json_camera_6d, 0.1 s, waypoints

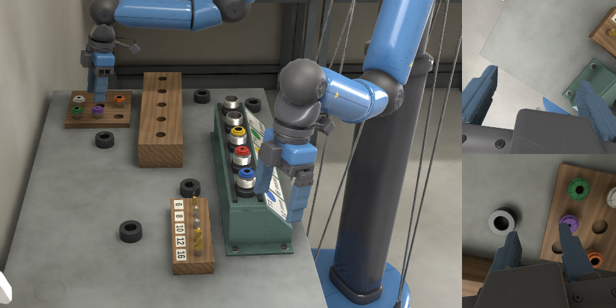R -355 -161 1749, -19 86 47, -44 -50 74, 46. L 83 82 1175, -15 90 42, -50 -43 75, 94. Base. Camera 947, 4 -84 -54
{"right": {"position": [-0.355, -0.161, 1.749], "rotation": [-0.876, 0.068, -0.477, -0.444, -0.499, 0.744], "gripper": 0.046}, "left": {"position": [0.083, 0.082, 1.175], "rotation": [-0.853, 0.094, -0.514, -0.500, -0.434, 0.749], "gripper": 0.094}, "base": [0.000, 0.000, 0.000]}

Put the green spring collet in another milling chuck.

{"right": {"position": [-0.409, -0.166, 1.786], "rotation": [-0.891, 0.043, -0.451, -0.408, -0.510, 0.757], "gripper": 0.046}, "left": {"position": [0.083, 0.082, 1.176], "rotation": [-0.853, 0.094, -0.514, -0.500, -0.434, 0.750], "gripper": 0.094}, "base": [0.000, -0.001, 0.000]}
